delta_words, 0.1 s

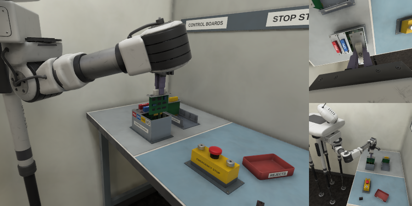R 27 189 776, -1 100 0, 58 1 -81, 15. Base. Camera 399, 1 30 95, 100 -3 0

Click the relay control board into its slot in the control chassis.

R right 1 down 13 near 1 close 15 B500500500
